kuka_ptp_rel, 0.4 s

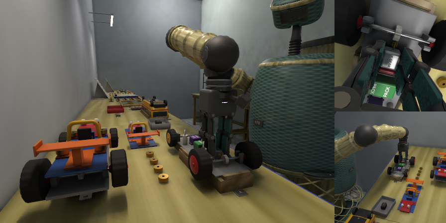R joints 122 2 75 102 -61 -72 -5, 538 262 73, 0 0 -100, 99 11 0, 27. Torso joints 402. Camera 758 681 246, -21 -96 -18, -98 21 0

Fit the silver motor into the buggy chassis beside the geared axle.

PTP_REL {A1 -0.15, A2 -0.05, A3 -0.10, A4 0.06, A5 -0.18, A6 0.13, A7 0.09}
GRIP(37.5)
